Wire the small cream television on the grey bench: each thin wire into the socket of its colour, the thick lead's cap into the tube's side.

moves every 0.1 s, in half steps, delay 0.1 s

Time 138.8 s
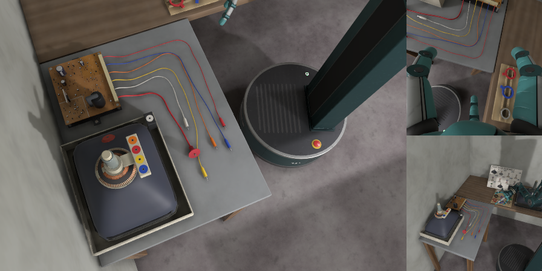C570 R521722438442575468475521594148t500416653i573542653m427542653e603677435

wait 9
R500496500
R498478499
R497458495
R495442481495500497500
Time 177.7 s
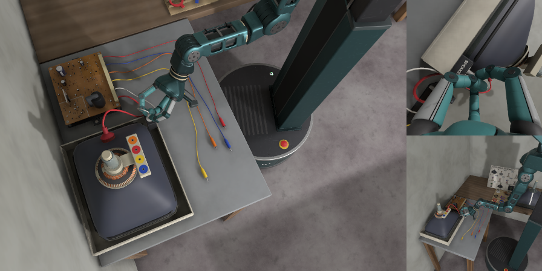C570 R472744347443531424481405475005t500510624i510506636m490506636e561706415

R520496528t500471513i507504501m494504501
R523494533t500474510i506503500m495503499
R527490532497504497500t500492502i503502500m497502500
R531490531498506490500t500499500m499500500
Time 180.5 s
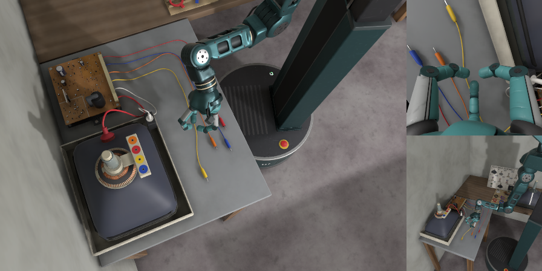C570 R507753343477588458413501549020t500482637i516509636m484509636e560706412

R522500488500520467500
R522500490500520467500
R522498490500520467500
R522496490498522468500
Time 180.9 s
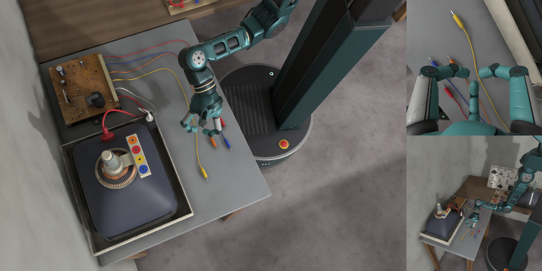C570 R513753340492592461424520561020t500482637i516509636m484509636e558705411

R522496490498522468500
R523498492500522467500
R522500490500520467500
R522506490500520467500
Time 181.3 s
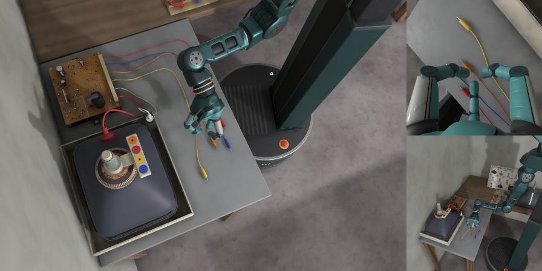C570 R518752338510591460443538573020t500482637i516509636m484509636e558705410

R520512491498518469500
R516522492497516474500
R511532495499512482500
R508538498501508487500
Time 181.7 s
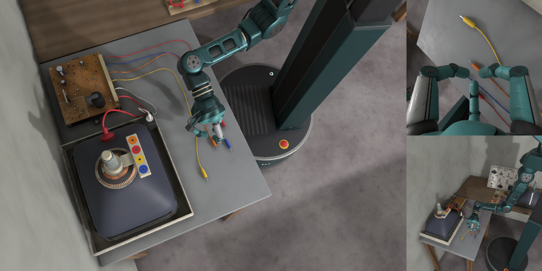C570 R522756337521588458458547578020t500482637i516509636m484509636e557705410

R504528501
R502512500
hold
hold
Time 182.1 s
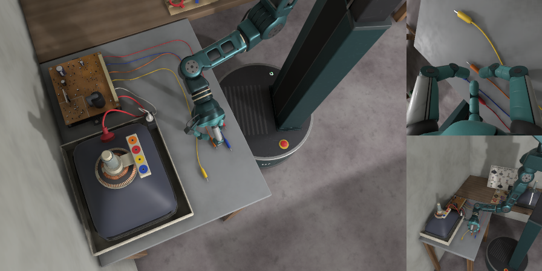C570 R522760337522588458460547578020t500482637i516509636m484509636e557705410

R503508495500502500500
R506516490500504500500
R506522490
R503520495
